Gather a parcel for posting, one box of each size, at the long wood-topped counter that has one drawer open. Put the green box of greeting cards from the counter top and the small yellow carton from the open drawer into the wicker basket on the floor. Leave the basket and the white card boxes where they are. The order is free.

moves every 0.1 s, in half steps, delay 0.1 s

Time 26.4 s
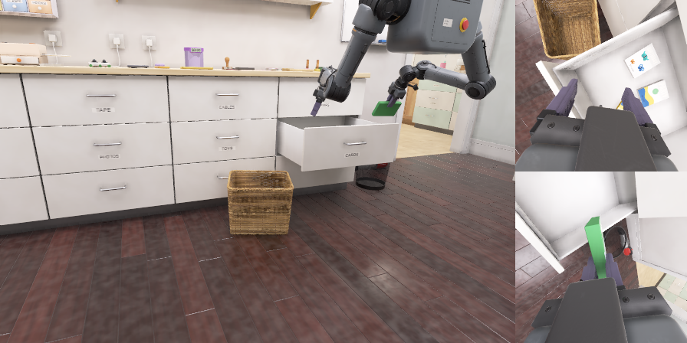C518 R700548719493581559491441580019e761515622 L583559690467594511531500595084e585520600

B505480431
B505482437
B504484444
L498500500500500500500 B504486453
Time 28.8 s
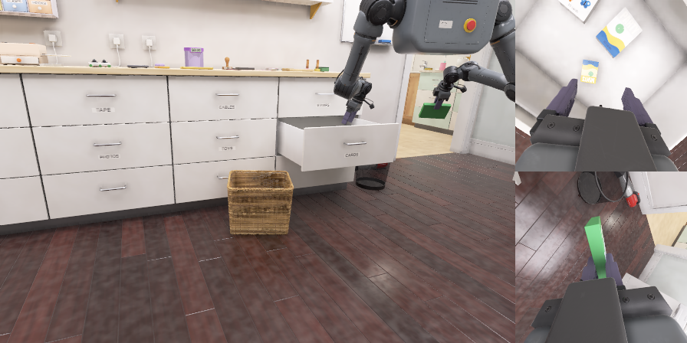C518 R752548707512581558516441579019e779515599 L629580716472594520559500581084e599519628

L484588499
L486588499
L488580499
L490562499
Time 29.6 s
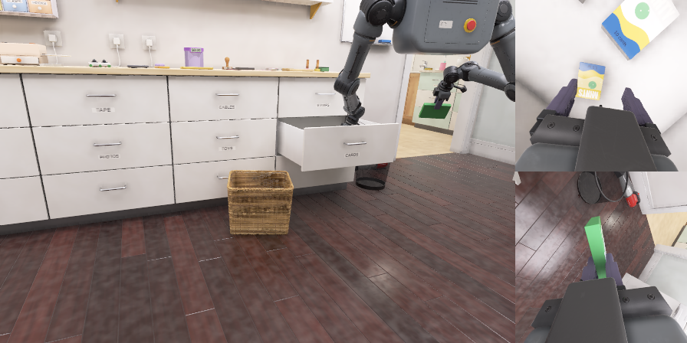C518 R753548707512581558516441579019e779515599 L624608715472594520558500581084e602517632

hold
hold
L502500500
L504500500
hold
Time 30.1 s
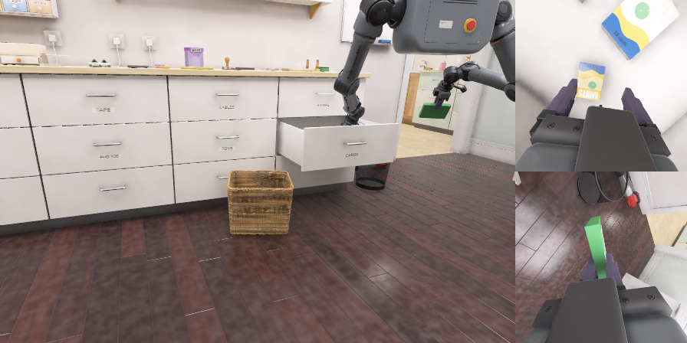C518 R752548707512581558516441579019e779515599 L625608715472594520559500581084e602517632

hold
hold
L495514494495500494500e498498504
L491530489493500489500e500498504
L485540487491498487500
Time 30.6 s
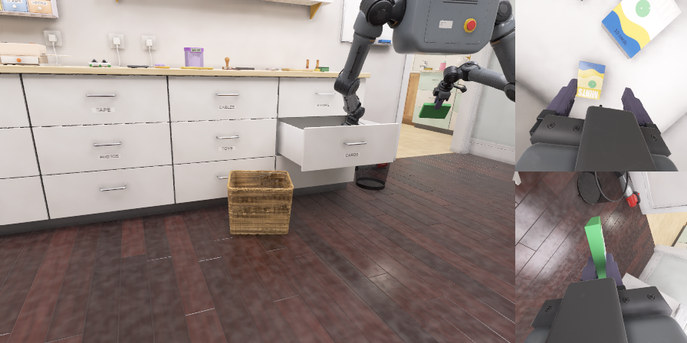C518 R753548707512581558516441579019e779515599 L624610714475595518558500581084e602517633

L485544485491500487500
L489538489495500490500
L491532493497500494500
L493528495
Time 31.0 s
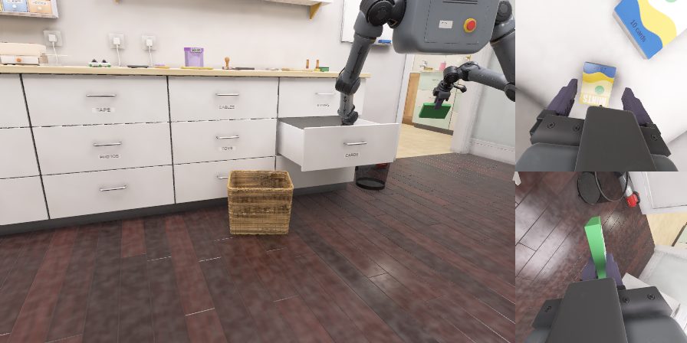C518 R752548707512581558516441579019e779515599 L621619712483598513558500581084e604516635

L494524497
L494514499
hold
hold
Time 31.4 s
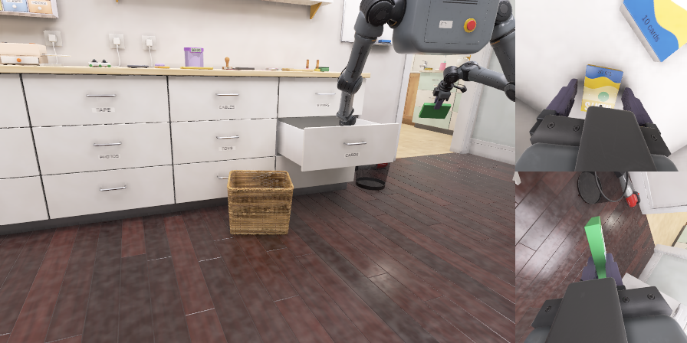C518 R753548707512581558516441579019e779515599 L620623711483598513558500581084e606515636

L500500500500500500460
L500500500500500500460
L502500500500500500460
hold
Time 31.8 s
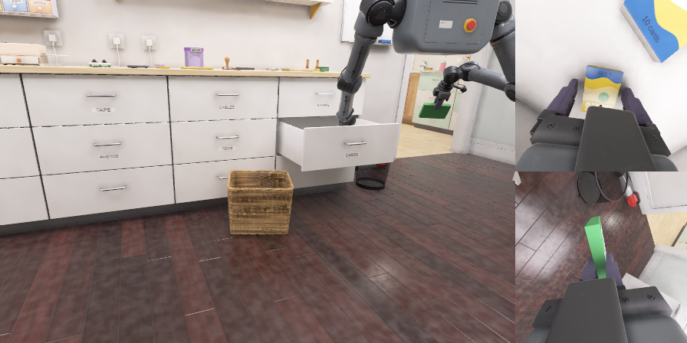C518 R753548707512581558516441579019e779515599 L620623711483598513558500581068e606515636

L500502500500500500460
L500500502500500500490
L500500500500500500490
L500500500500500500490
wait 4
R517494482500498500500 L504480502
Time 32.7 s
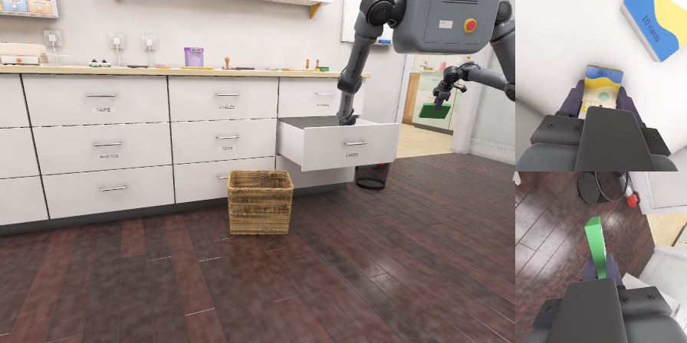C518 R753548707512581558516441579019e779515599 L620623711483598513558500581059e606515636

R535488463500494500500 L509458505498500500500
R553484443500490500500 L510444503
R568480432500488500500 L514436503
R574478425500488500500 L520420504
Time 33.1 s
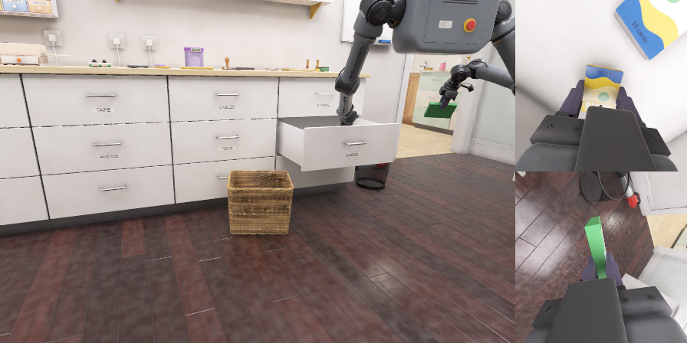C518 R761546698508581559512441580019e785509585 L622613712483598512558500581059e601518631

R574478425500488498500 L525406508e493508485
R574478425500488498500 L523398510e503506490
R574478427500488500500e488460415 L521398510
R574478425500488500500 L523398508
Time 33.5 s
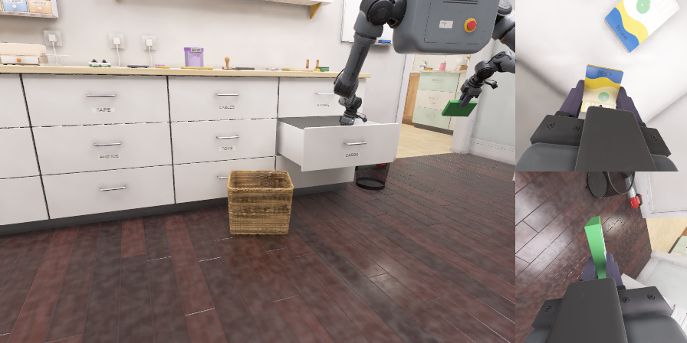C518 R777541681503581559504441581019e786499565 L627592713483598512558500581059e601520628

R574476425500488500500 L527398508
R574476425500488500500 L527400508
R570480430500488498500 L525404508
R557484445500492498500 L519424506
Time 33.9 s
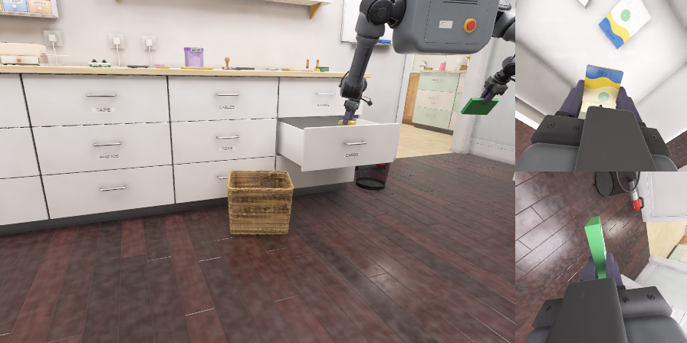C518 R793535663497581559496441581019e781490550 L632570715483598512558500581059e610521627

R539488460500494500500 L514446505
R520494480 L506472503
L502490502
hold
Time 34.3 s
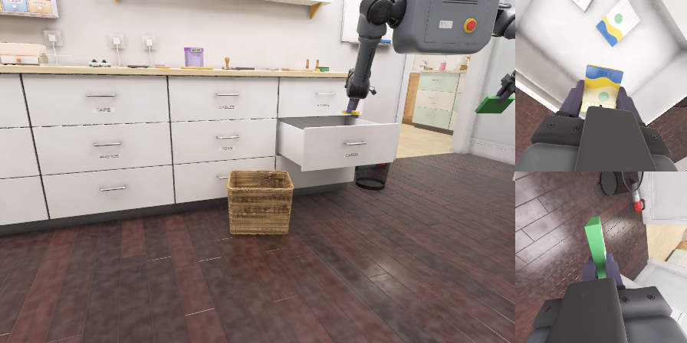C518 R801533656495581559493441581019e780487547 L635560715483598512558500581059e614520628

hold
R483500514500494500500
R466500527500488500500
R448500543498482498500
